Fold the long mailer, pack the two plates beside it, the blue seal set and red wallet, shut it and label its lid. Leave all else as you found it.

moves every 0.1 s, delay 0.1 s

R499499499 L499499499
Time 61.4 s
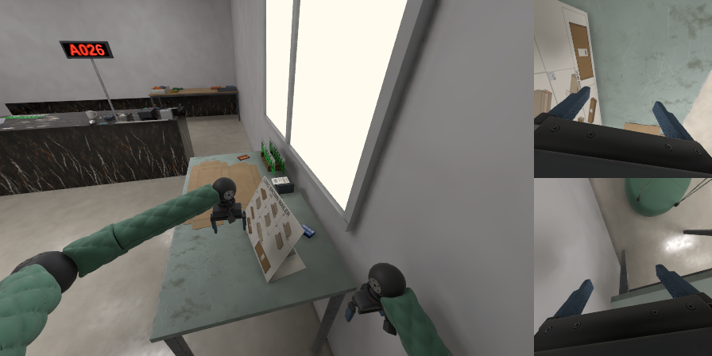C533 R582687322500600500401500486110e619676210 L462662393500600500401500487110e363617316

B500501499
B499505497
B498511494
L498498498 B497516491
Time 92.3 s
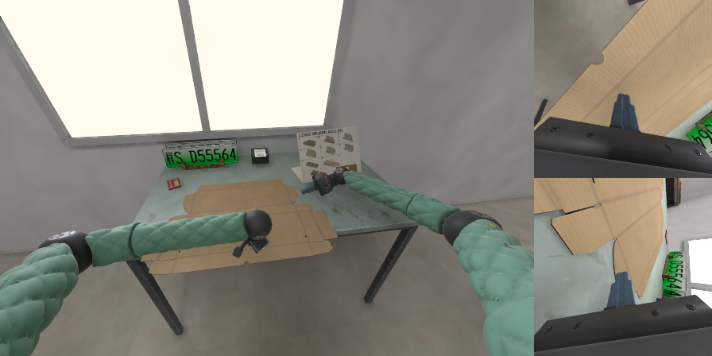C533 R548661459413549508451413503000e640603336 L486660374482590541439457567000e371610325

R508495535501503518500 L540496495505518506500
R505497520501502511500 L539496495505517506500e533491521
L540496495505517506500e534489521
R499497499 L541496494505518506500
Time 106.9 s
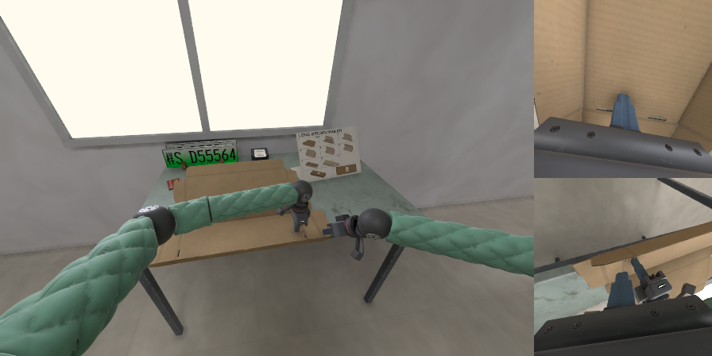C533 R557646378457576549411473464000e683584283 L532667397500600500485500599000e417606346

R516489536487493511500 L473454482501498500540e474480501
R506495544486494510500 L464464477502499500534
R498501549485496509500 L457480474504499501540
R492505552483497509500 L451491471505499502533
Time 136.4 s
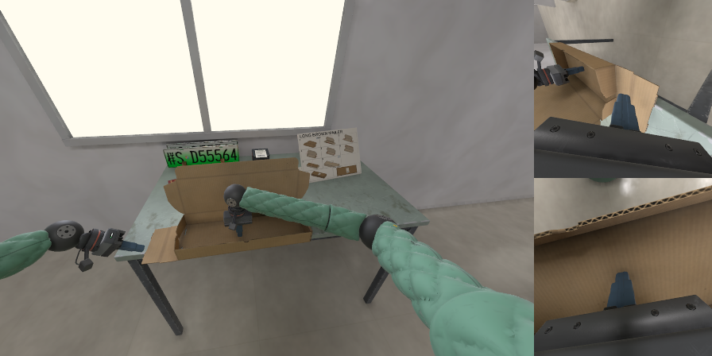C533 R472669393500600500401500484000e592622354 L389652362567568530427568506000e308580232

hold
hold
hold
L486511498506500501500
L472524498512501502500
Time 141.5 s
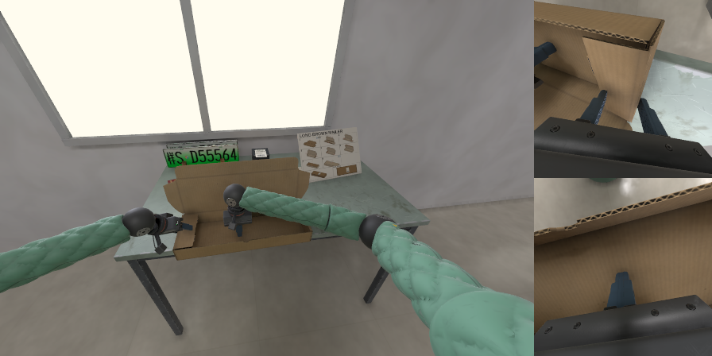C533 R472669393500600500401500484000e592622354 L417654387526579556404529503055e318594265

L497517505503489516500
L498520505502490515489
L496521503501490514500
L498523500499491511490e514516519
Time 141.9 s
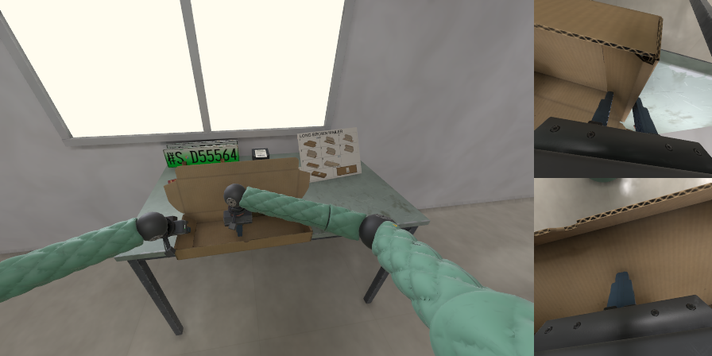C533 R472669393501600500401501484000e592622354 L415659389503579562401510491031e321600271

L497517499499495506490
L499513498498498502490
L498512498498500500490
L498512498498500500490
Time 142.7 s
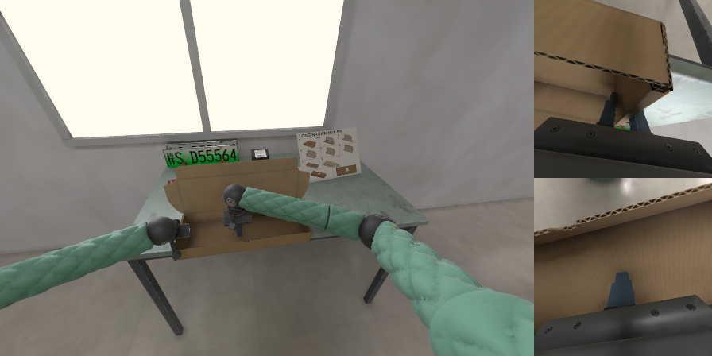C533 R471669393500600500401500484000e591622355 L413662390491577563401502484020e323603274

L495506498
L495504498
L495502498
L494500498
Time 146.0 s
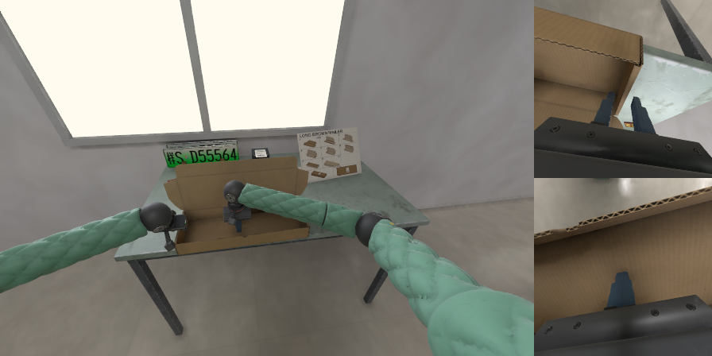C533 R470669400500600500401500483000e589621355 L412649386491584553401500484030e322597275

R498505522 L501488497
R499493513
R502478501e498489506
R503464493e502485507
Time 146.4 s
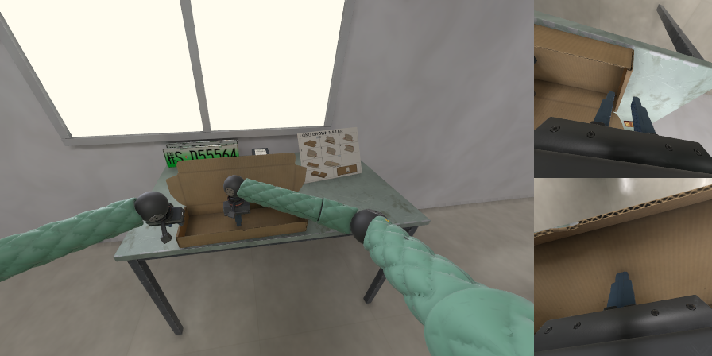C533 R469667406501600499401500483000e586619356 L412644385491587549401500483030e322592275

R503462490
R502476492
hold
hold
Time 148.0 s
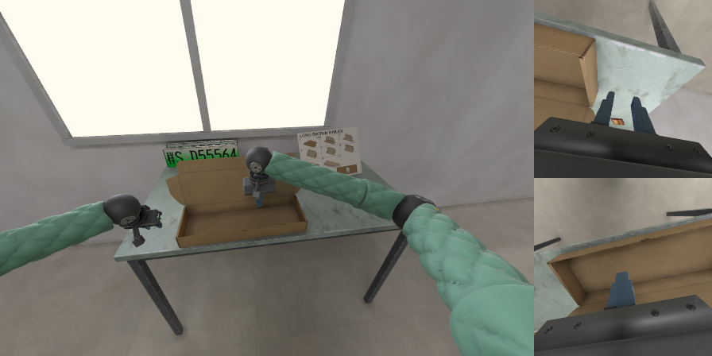C533 R496627395498599514401500483000e613602354 L392644382492587549401500484030e314586259

R537457486505500500500e535465493
R535459485505500500500e531476490
R536459486505500501500
R537459487505500501500
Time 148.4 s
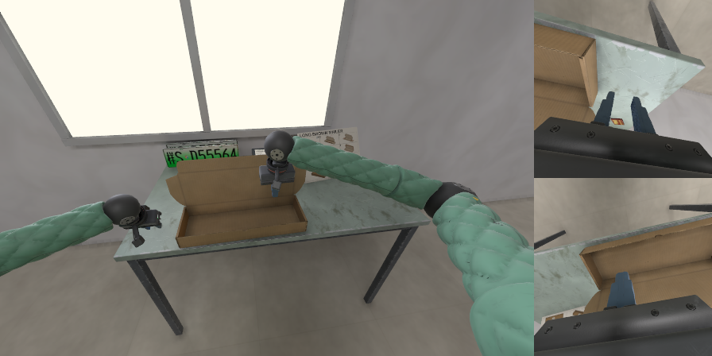C533 R510610389497598522401501483000e629588351 L392644382491586550401500484030e314586259

R537459488505500501500
R537459487505500501500
R537458487505500501500
R536459486505500500500
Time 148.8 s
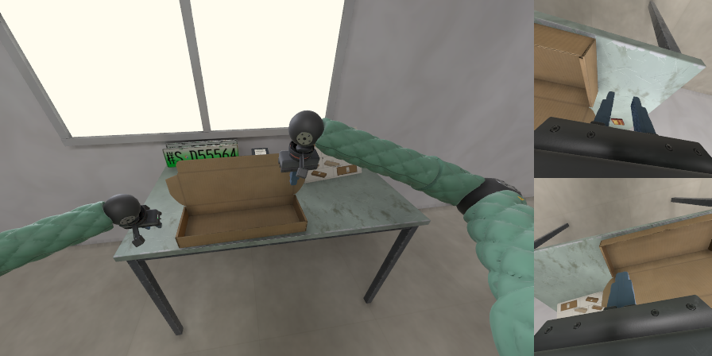C533 R525593384496596529401500483000e643580343 L392644382491586549401500484030e314586259

R535460487505501500500
R523474491
hold
R501499500 L500499500
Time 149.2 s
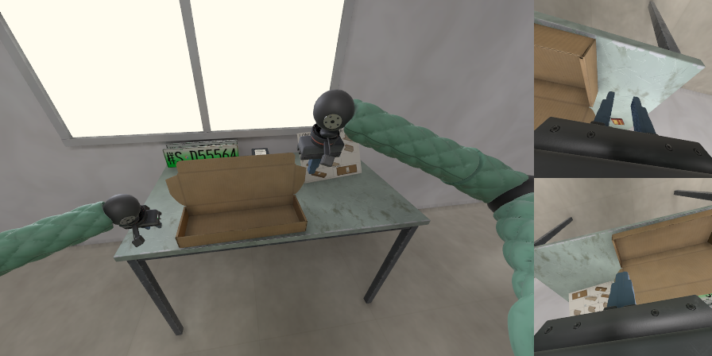C533 R536580380495594534401501484000e653573336 L392644382491586550401500484030e313586260

hold
hold
hold
R501498497
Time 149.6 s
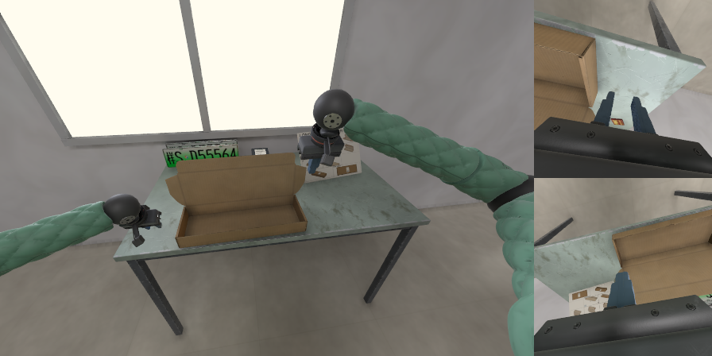C533 R536580381496594534401501484000e653573336 L392644382491587549401500484030e314586259

L501498498
R501499498
hold
hold
hold
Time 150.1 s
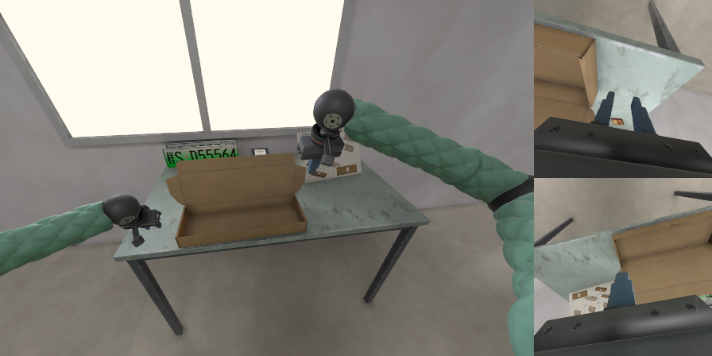C533 R536580380496594534401501484000e653573336 L392644382491586549401500483030e314586259

B501501500
B503502500
B507503500
B512505500
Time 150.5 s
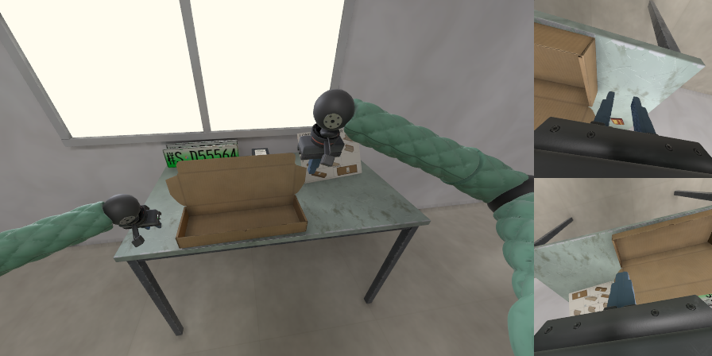C533 R536580380496594534401501484000e653573336 L392644382491586550401500483030e313586260

B516507500
B519508500
B523509500
B526511500
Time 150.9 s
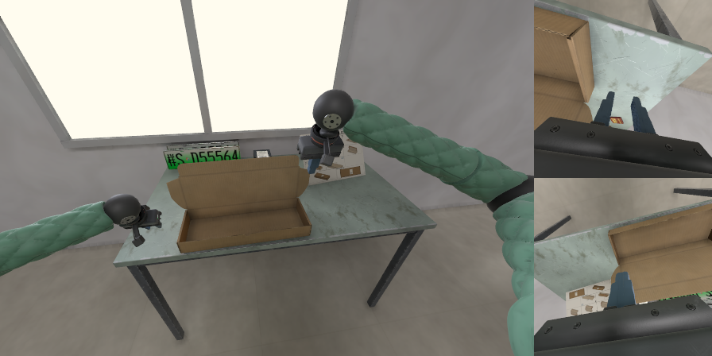C533 R536581381496594534401501484000e653573335 L392644382491587549401500483030e314586259

B529513500
B531514500
B534515500
B536515500
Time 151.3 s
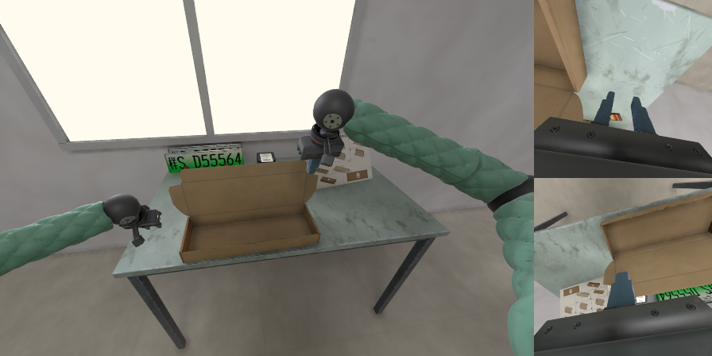C533 R536580381496594534401501484000e654573335 L392644382491586549401500483030e314586258

B537516500
B539517500
B539517500
B540517501
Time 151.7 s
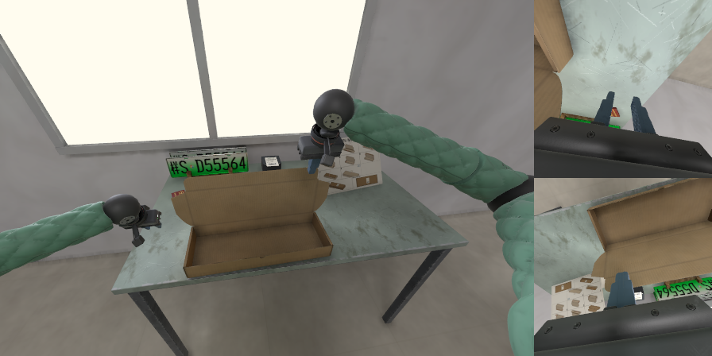C533 R536580380496594534401501484000e654573334 L392644382491586549401500484030e315586258

B539517501
B538516500
B537516500
B535515500
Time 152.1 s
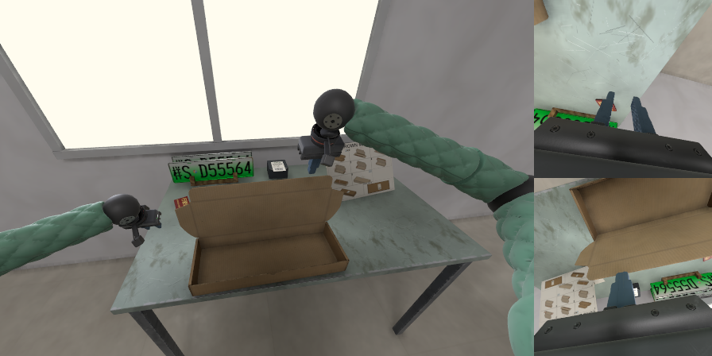C533 R536580380496594534401501484000e654573334 L392644382491586549401500484030e315586257

B533515500
B532514500
B529513500
B525510500
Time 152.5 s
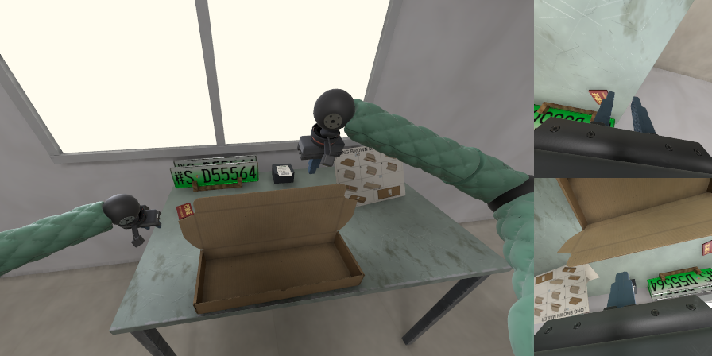C533 R536580380496594534401501484000e654573334 L392644382491586549401500483030e314586258

B522509500
B519508500
B514507500
B510505500
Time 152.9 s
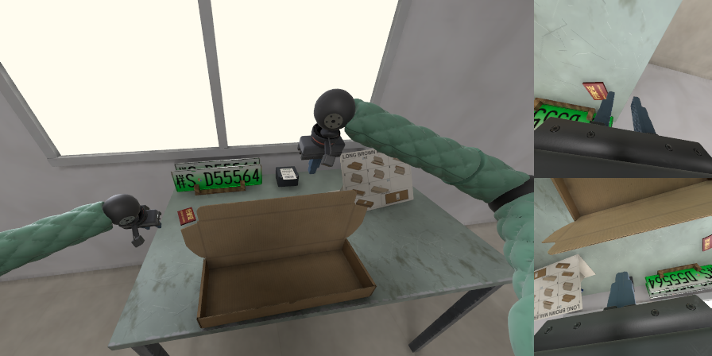C533 R536580380496594534401501484000e654573334 L392644381491587549401500484030e314586258

B507503500
hold
hold
hold
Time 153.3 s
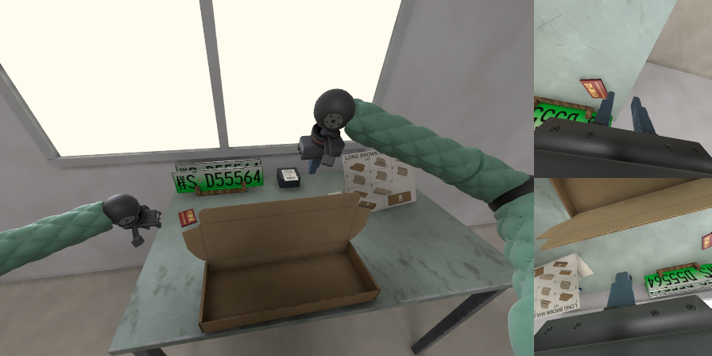C533 R536580380496594534401501484000e654573335 L392644381491587549401500484030e314586259

hold
hold
L502498502500501500500
L509494515499507501500
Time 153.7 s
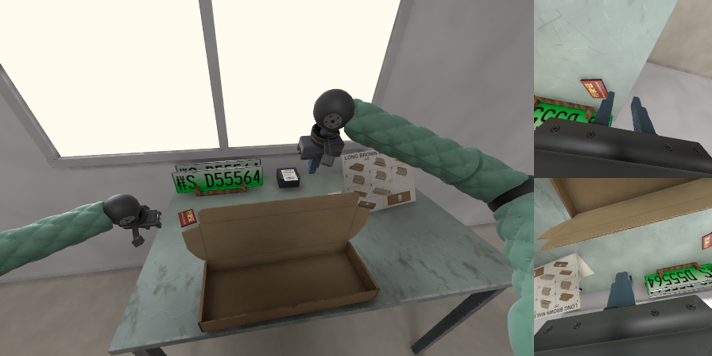C533 R536580380496594534401501484000e653573336 L392644382491586549401500484030e313586260

L517489530498514501500
L522487538498518502500
L523487539498519502500
L522487537498519502500
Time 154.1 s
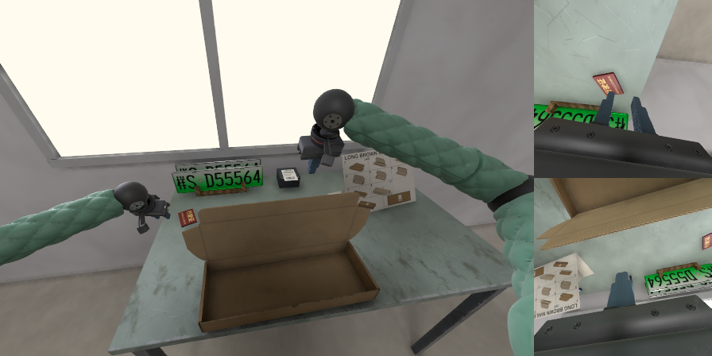C533 R536580380496594534401501484000e653573336 L398640394499588548400497503030e317588268

L521486536498518501503e518500539
L520486535498518502500e520497541
L521486536498518502500
L521486537498518502500
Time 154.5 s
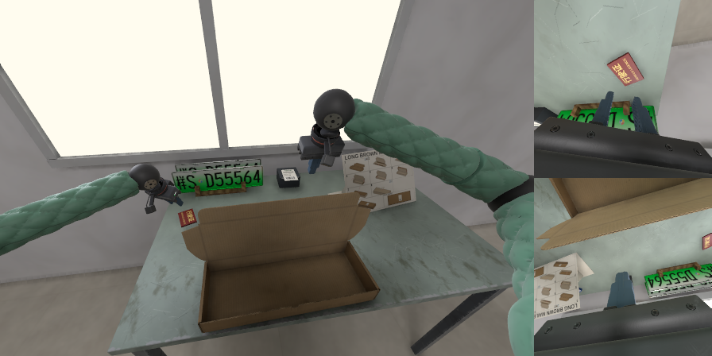C533 R536580380496594534401501484000e653573335 L407636409509589544405495529033e323587283

L521487537498518501500
L520486537498518501500
L519486535498518502503
L520486535498518502500
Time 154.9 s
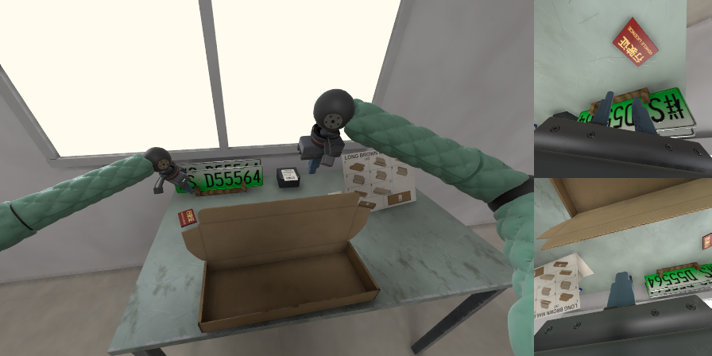C533 R536580380496594534401501484000e653573335 L415631425518591537415495553033e332586297

L521487536498518502500
L520488537498518502500e537495542
L519488536498518502500e539494541
L518488535498518502500e542493541
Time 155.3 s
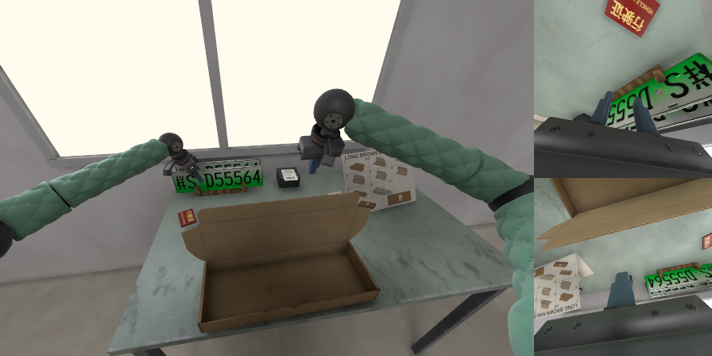C533 R536580380496594534401501484000e653573335 L423626440524593528432496574036e344584313

L518490534498518502500e546495541
L517492533498517502500e548494539
L517493533498517502500e552494538
L517495532498518501500e556492538
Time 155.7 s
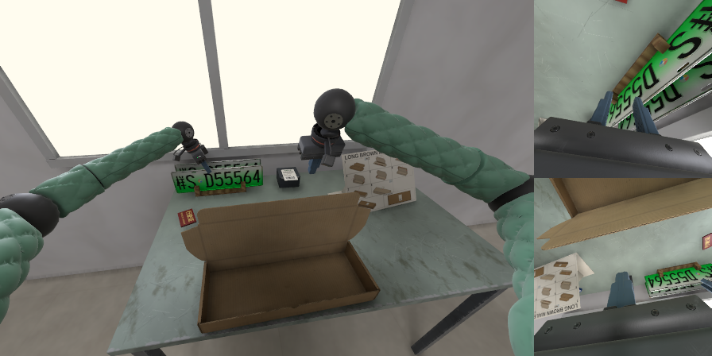C533 R536580379496594534401501484000e653573335 L431623455528594517454497589036e360580327

L517498532498518502500
L515501530499517502500
L514503525499516502500
L508502514499511501500
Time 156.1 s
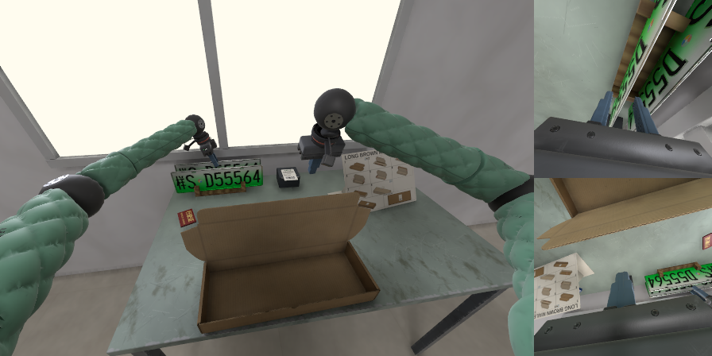C533 R536580379496594534401501484000e652573334 L438623468530595507478500598036e380576341

L502500504500504501500
hold
hold
L499512498500500500497
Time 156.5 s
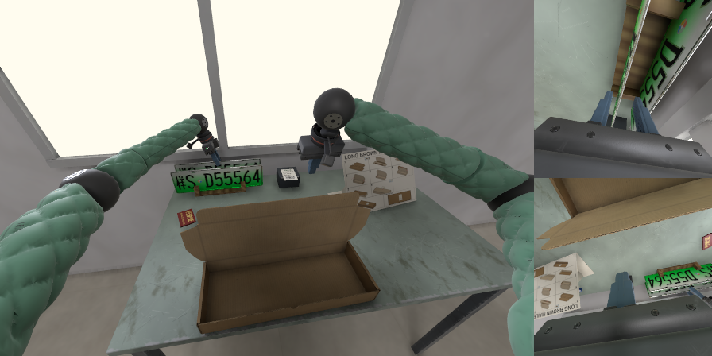C533 R535580379496594534401501484000e652572335 L439624471529596504485500599036e389575344

L500527498500500500494
L500535498
L498531499
L498520498
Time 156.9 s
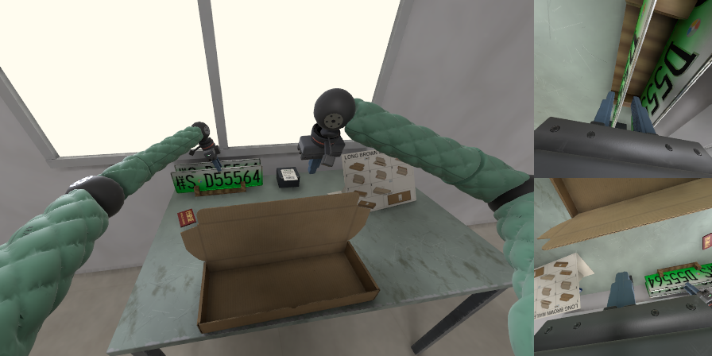C533 R536580379495594534401501484000e652573334 L439635471529596504485500599030e390579344

hold
hold
L499498498501500500470
hold
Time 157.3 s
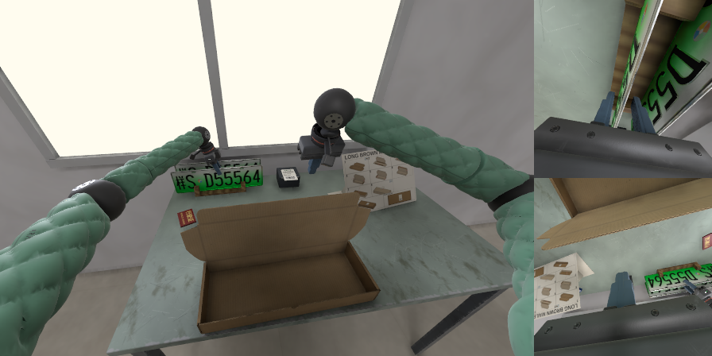C533 R535580379496594534401501484000e652572334 L439638471529596504485500599030e390582344

hold
hold
L499498498
hold
hold
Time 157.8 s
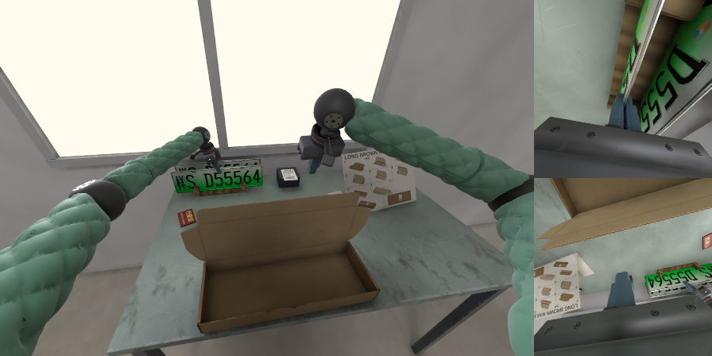C533 R535580379496594534401501484000e652573335 L439638471529596505485500599002e390582344

hold
L499483498e514490508
L499468498e512483508
L499456499e512478508
L500458498
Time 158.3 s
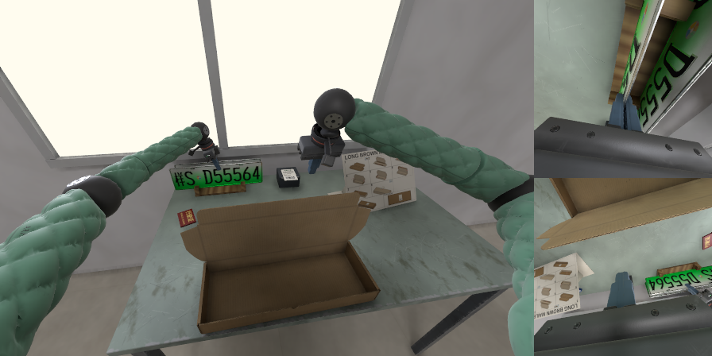C533 R536581379496594534401501484000e652573334 L438631470529596505484500599002e389579344

L500462498
L499465499
L499469498
L499469499
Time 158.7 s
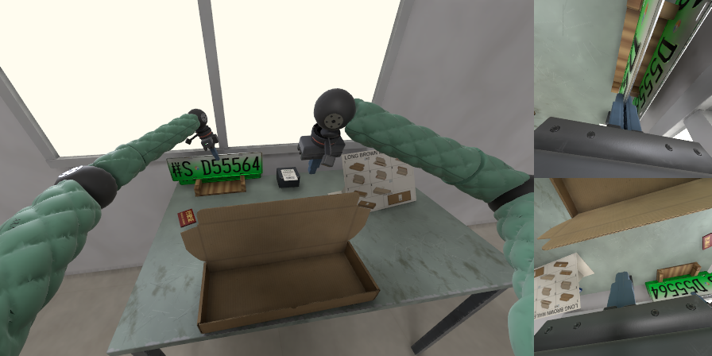C533 R536580379495594534401501484000e652573334 L438617471529596505485500599002e388572345

L499480498
L499491498
hold
hold
B497499500
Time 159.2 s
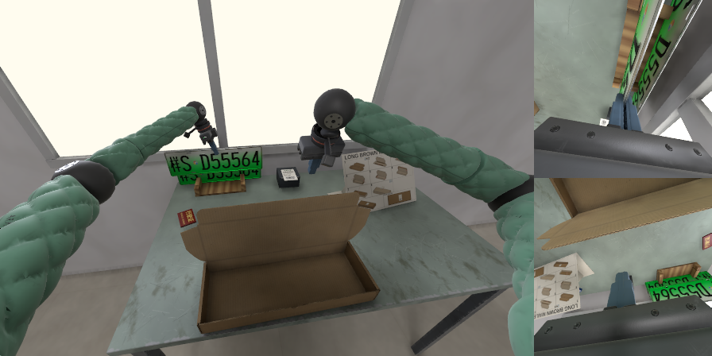C533 R536580379496594534401501484000e652573334 L438610471529596505485500599002e388569345

B487495500
B473489501
B460483502
B451480502
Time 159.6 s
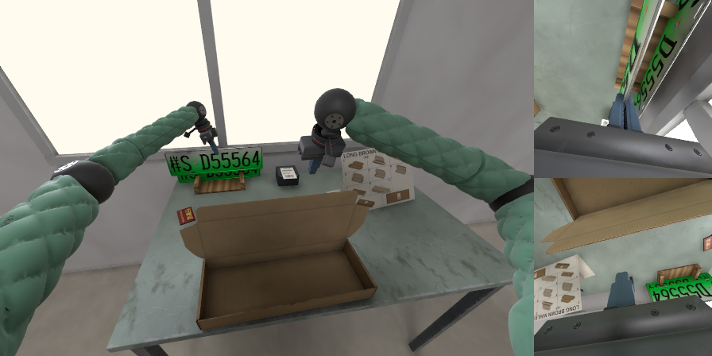C534 R536581378496594533401501484000e654572331 L439612469529596504485500599002e389568342

L502493494 B444478501
B443478500
B447478501
B453480501
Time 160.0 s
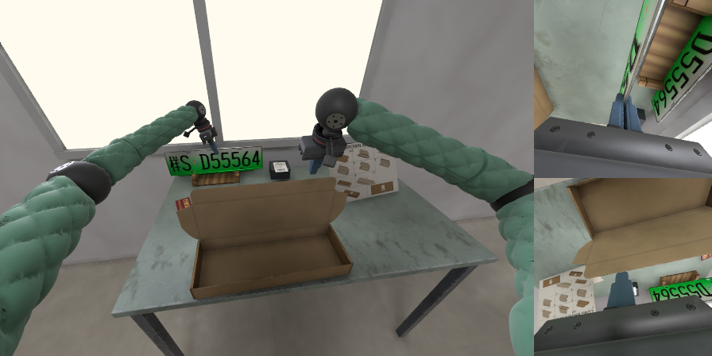C533 R536579378495594534401501484000e653572335 L439609470529596505485499599002e386569345

B465485502
B479491501
hold
hold
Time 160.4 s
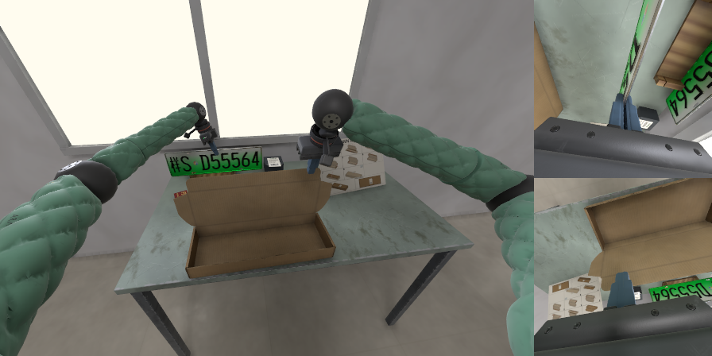C533 R535581381495594534401501484000e650573337 L438610472529596505485500599002e388569347

hold
hold
hold
R502496494
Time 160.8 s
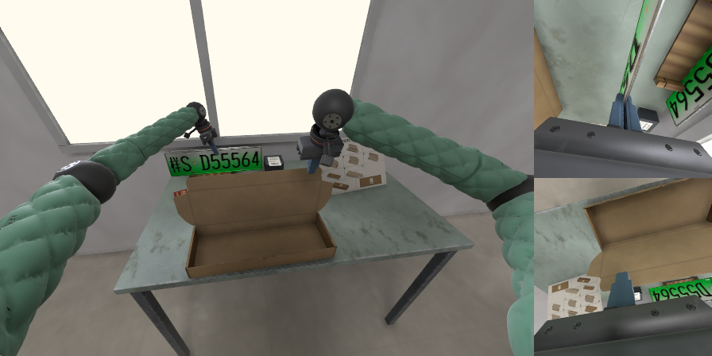C534 R535581379496594533401501484000e653573334 L439611470529596504485500599002e389569344

hold
hold
hold
R513483490e514481489 L509487482504500500500
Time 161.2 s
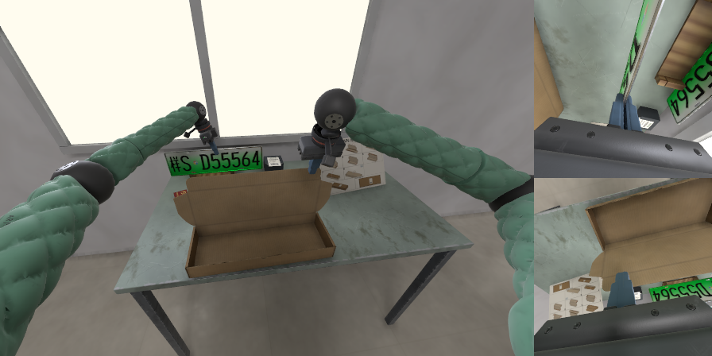C533 R536580379495594534401501484000e652573335 L438610471529596505485500599002e388569345

R528466479e527470477 L520474464507500501500
R537453471e531472471 L524465452509500501500
R535456470e523483475 L525465453508501501500
R535458475e522485475 L525469456507500501500
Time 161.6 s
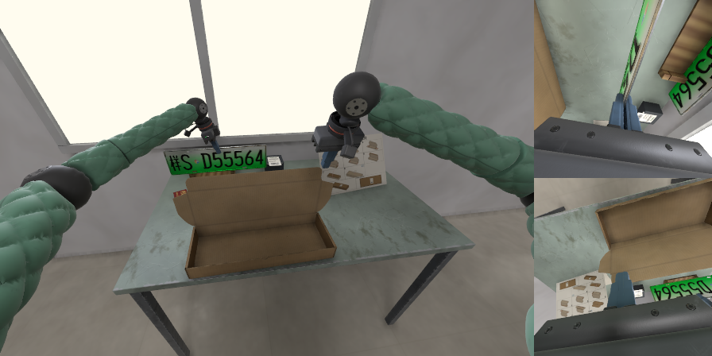C534 R545570372495594534401501484000e662563325 L445603459527595513484491598002e375569338

R532462480 L526471459506500501500
R520477488 L525472460506501500500
R506490496 L523470459506501500500
L522469457506500501500e490489494
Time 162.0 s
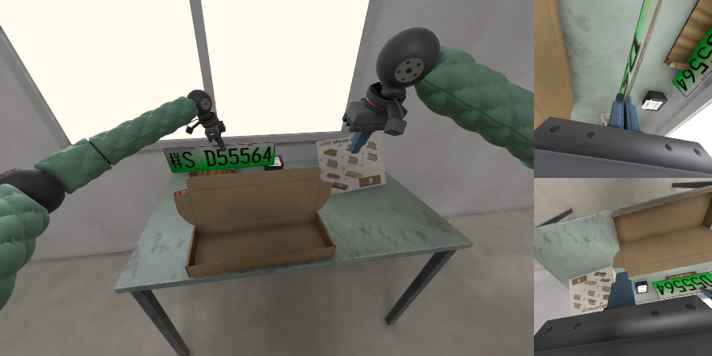C533 R558555365495594534401501484000e670556316 L456590443526594523485481597002e364567334

L522468455506500501500
R499498497 L524467454506500501500
L524468454507501501500
L524468455507501501500
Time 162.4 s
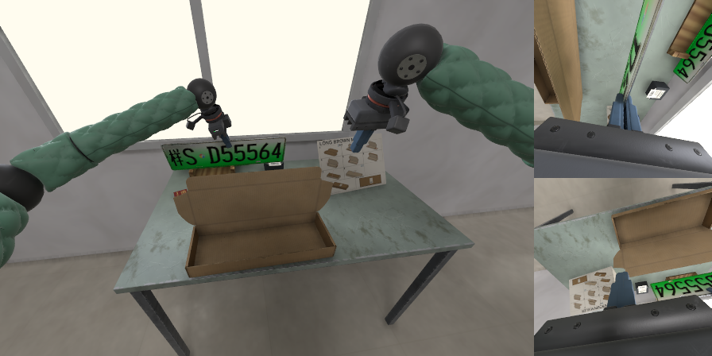C533 R558555365495594534401501484000e670556316 L465578425524592531484472595002e359562329

L523470455507500501500e499489499
L522472455507500501500e500485500
L522473453507500501500
L521477452508501501500
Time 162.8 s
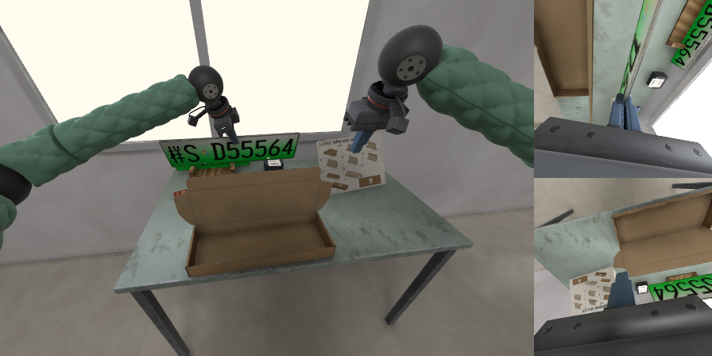C533 R558555365495594534401501484000e670556316 L475567407523589540485462591002e356556328

L523481450508501501500
L523494450
L523508451502500500500
L520526459e508513506
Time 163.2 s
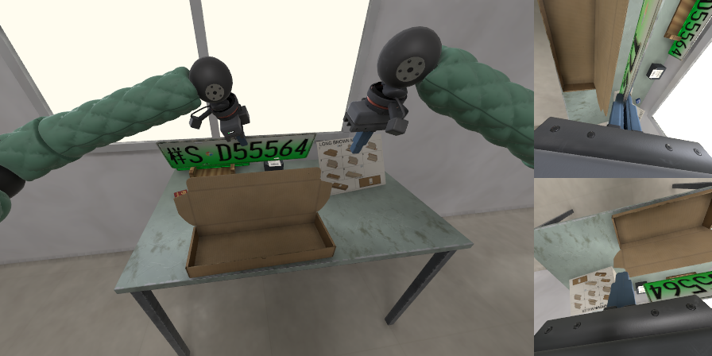C533 R558555365496594534401501484000e670556317 L485561388522585549486453587002e357552329

L517540469e506519505
L513550479
L510552487
L508555492
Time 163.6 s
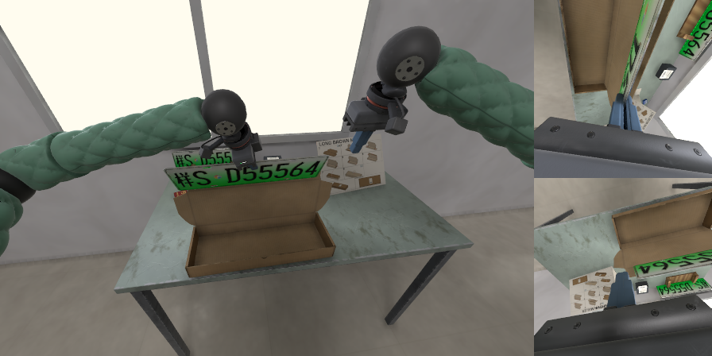C533 R557555365495594534401501484000e669556317 L492576375522584549486453587002e359558330

L506555496
L505554498
L505556500e505534498
L505556502e504533497
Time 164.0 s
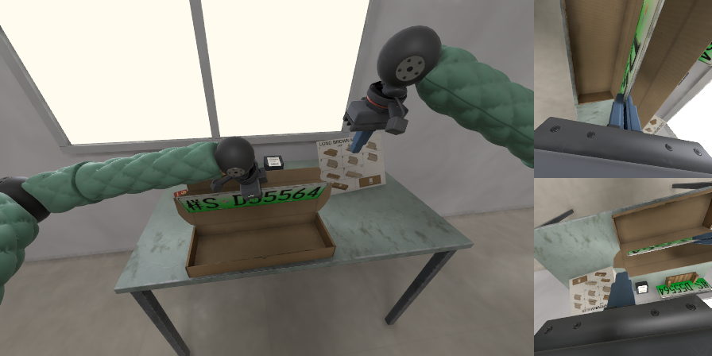C533 R558555365496594534401501484000e669556317 L495599373522584549486453587002e360572330

L504552503e505530497
L502532501
L500511499
hold
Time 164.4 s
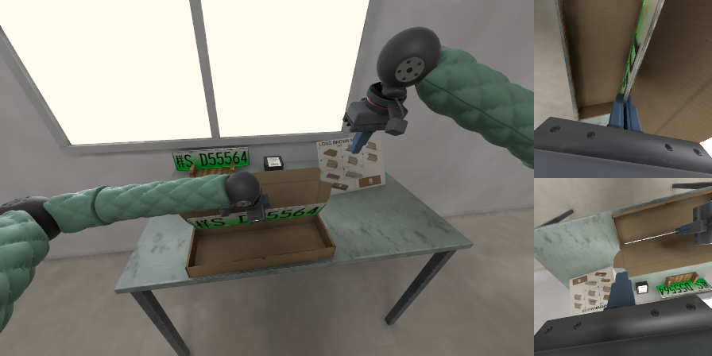C533 R558556365496594534401501484000e669556317 L498620374522585549486453587002e362584329

hold
L499497499
hold
R498498499 L498498500
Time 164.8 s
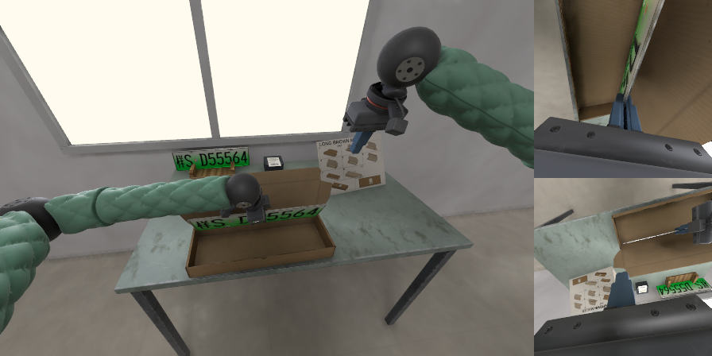C533 R558556365496594534401501484000e669556317 L498620374522585549486453587002e362584329

R497498499 L497498500
hold
hold
hold
